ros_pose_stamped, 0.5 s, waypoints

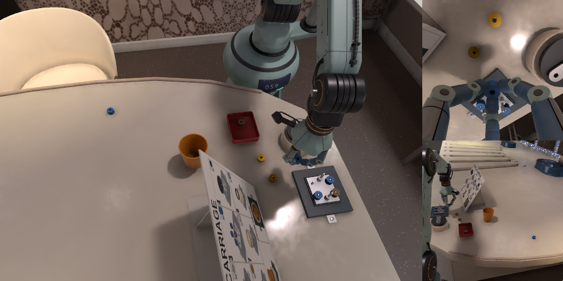R 520 -170 106, 0 0 -100, -19 98 0, 16, tips 0 -17 146, 14 8 146, -13 7 146. Base. Camera 778 -492 723, -51 16 -84, 29 96 1
pose: {position: {x: 0.5203, y: -0.1701, z: 0.1057}, orientation: {x: 0.095, y: -0.995, z: 0.001, w: 0.002}}
gripper: {position: 0.0163}
thumb: {thumb_x: 0.0000, thumb_y: -0.0169, thumb_z: 0.1463}
index: {index_x: 0.0143, index_y: 0.0076, index_z: 0.1461}
middle: {middle_x: -0.0135, middle_y: 0.0074, middle_z: 0.1464}
base: {forward: 0.0000, left: 0.0000, turn_left: 0.000}

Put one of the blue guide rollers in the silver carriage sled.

pose: {position: {x: 0.5702, y: -0.1263, z: 0.0671}, orientation: {x: 0.131, y: -0.991, z: -0.002, w: -0.002}}
gripper: {position: 0.0018}
thumb: {thumb_x: 0.0000, thumb_y: -0.0090, thumb_z: 0.1426}
index: {index_x: 0.0041, index_y: 0.0019, index_z: 0.1406}
middle: {middle_x: -0.0034, middle_y: 0.0016, middle_z: 0.1408}
base: {forward: -0.0003, left: -0.0001, turn_left: 0.000}
